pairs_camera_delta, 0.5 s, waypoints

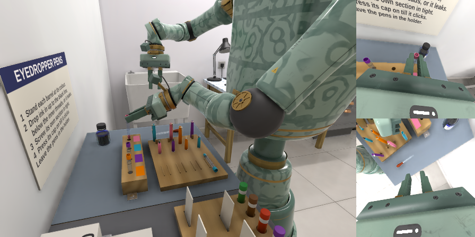R -92 -129 778, -3 99 14, -99 -4 10, 24. L -156 -4 638, -91 40 12, -6 -41 91, 11. Base. Camera 367, 0 -92 -39

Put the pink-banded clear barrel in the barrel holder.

R: position x=+1 y=-1 z=-1 rotation rx=+0.0 ry=+0.0 rz=+0.1 | L: position x=+0 y=+22 z=+9 rotation rx=+0.0 ry=+0.0 rz=-0.1 grip=-11 | base forward=+0 left=+0 turn_left=+0.0
